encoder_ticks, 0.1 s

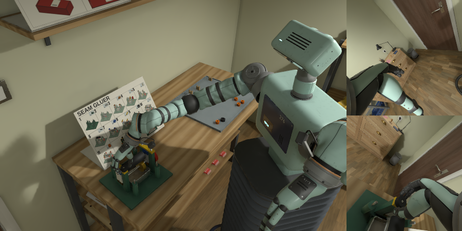R joints 58 27 -34 73 63 -83 43, 627 -113 157, 0 -1 -100, 94 34 0, 30, tips 12 18 105, 20 60 105, 5 60 105. L joints 116 119 -71 128 136 -115 91, 317 392 476, 0 0 -100, -94 -34 0, 81, tips 13 10 103, 18 -89 104, 3 -90 105. Torso joints 311. Base. Camera 608 659 992, -18 -77 -61, -97 23 0
2703,2352,1666,2880,2765,1098,2532,30,12,18,105,20,60,105,5,60,105,3368,3407,1243,3504,3598,743,3087,81,13,10,103,18,-89,104,3,-90,105,311,0,0,2048

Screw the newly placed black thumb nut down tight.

2734,2357,1698,2762,2994,1137,2100,30,12,18,104,20,60,105,5,60,105,3368,3407,1243,3504,3597,743,3087,81,13,10,103,18,-89,104,3,-90,105,311,0,0,2048
